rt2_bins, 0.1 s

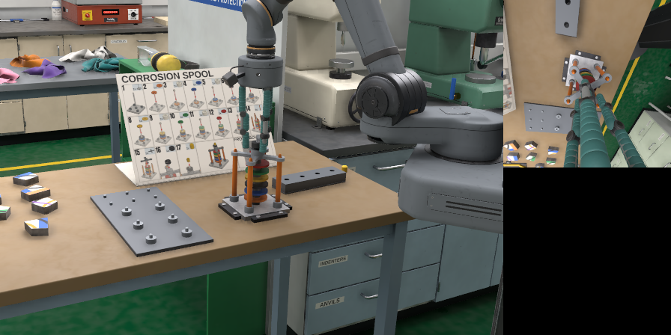R 518 -66 964, -1 1 -100, -96 -28 0, 40. Camera -2 1298 1401, 34 -88 -32, -93 -37 3

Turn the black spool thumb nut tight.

0 128 128 128 128 126 168 175
